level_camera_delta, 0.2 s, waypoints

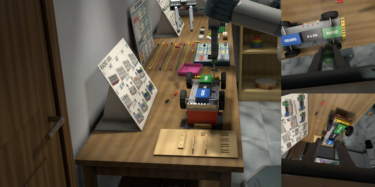R 188 444 1980, -1 75 -66, 100 0 -1, 52. L 297 516 1787, -1 100 0, 23 0 97, 29. Base. Camera 760, -2 36 93, 100 6 0

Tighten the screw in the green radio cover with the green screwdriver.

R500500500500500500500 L500504499500512499489 B500500500
